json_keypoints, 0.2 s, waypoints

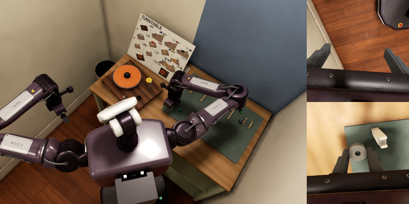R 367 -297 61, 0 0 -100, 61 -80 0, 35. L 384 301 188, 0 0 -100, -94 -34 0, 110. Base. Camera -205 13 1293, 45 -15 -88, -22 -97 6
{"right": {"points": [367.5, -296.9, 181.0, 350.6, -275.1, 61.1, 383.6, -318.5, 61.0]}, "left": {"points": [384.3, 300.9, 308.3, 323.3, 278.5, 188.3, 445.4, 323.1, 188.3]}, "base": [0.0, 0.0, 0.000]}

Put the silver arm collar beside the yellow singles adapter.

{"right": {"points": [443.1, -247.4, 271.2, 429.6, -229.4, 151.2, 456.7, -265.2, 151.2]}, "left": {"points": [384.1, 301.7, 308.2, 323.2, 279.1, 188.1, 445.3, 323.7, 188.2]}, "base": [0.0, -0.2, 0.000]}
